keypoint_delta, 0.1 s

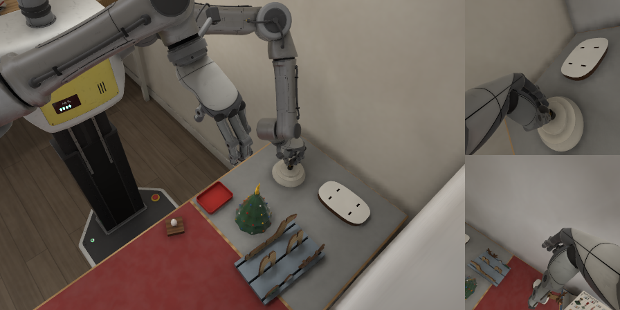R -9 461 419, 0 100 0, 67 0 -74, 104, tips 9 -10 133, 25 112 135, 7 113 135, -11 113 131. L 250 1028 785, 0 100 0, -94 0 -33, 13, tips 16 -36 134, 25 -65 135, 7 -67 135, -11 -61 132. Base. Camera 1111, 2 78 62, 100 -2 0

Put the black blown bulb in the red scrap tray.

R500500499 L500500499518501497483501503t502477491i498513495m500507497r500500500 B500500500
